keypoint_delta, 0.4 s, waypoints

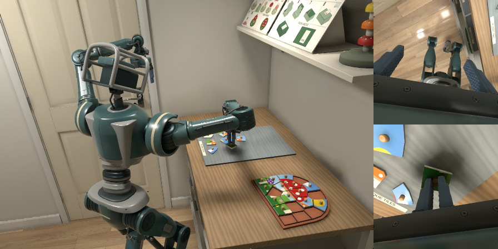R 184 770 1320, 1 100 0, 87 -1 -50, 11. L -272 446 1503, 0 100 0, 86 0 -52, 110. Base. Camera 834, -3 44 90, 100 7 0

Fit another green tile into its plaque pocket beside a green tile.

R539473359506500487492500510 L500499499 B500500500
